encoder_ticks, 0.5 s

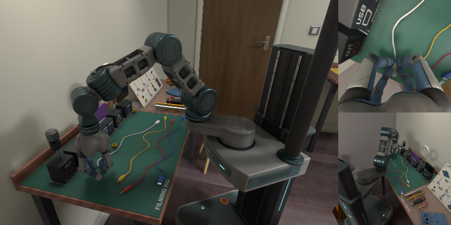R joints 37 -50 30 92 3 58 -124, 610 -12 859, 0 -3 -100, -70 71 -2, 19, tips 0 -18 156, 16 0 155, 0 21 156, -20 0 157. Torso joints 522. Base. Camera 551 588 1361, -29 -84 -46, -95 32 0
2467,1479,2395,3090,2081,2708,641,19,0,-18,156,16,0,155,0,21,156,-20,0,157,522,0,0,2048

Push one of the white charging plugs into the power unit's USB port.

2510,1418,2344,3173,2060,2678,866,4,0,-17,156,16,0,155,0,16,155,-16,0,155,522,0,0,2048
